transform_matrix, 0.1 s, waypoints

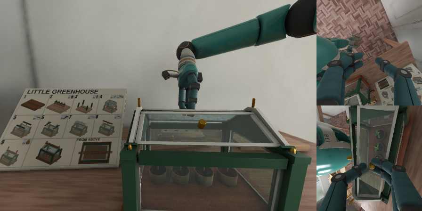R 352 -299 198, -41 42 -81, 68 -46 -58, 12, tips 0 -15 145, 12 13 146, -12 15 147. L 314 256 313, -1 0 -100, 97 25 -1, 28, tips 0 23 146, 12 -22 146, -12 -22 147. Base. Head -38 8. Camera 181 -57 247, 78 -61 -14, -61 -79 0
right matrix: 0.611 0.678 -0.409 0.352 0.785 -0.456 0.419 -0.299 0.097 -0.577 -0.811 0.198; gripper: 0.012; thumb: 0.000 -0.015 0.145; index: 0.012 0.013 0.146; middle: -0.012 0.015 0.147
left matrix: -0.253 0.967 -0.006 0.314 0.967 0.253 0.000 0.256 0.001 -0.006 -1.000 0.313; gripper: 0.028; thumb: 0.000 0.023 0.146; index: 0.012 -0.022 0.146; middle: -0.012 -0.022 0.147
base: 0.000 0.000 0.000
head: -0.662 0.140

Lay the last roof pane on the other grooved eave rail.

right matrix: 0.609 0.680 -0.407 0.359 0.786 -0.452 0.421 -0.306 0.103 -0.577 -0.810 0.210; gripper: 0.024; thumb: 0.000 -0.019 0.145; index: 0.012 0.021 0.146; middle: -0.012 0.022 0.147
left matrix: -0.238 0.971 -0.004 0.314 0.971 0.238 0.000 0.256 0.001 -0.004 -1.000 0.313; gripper: 0.027
head: -0.655 0.140
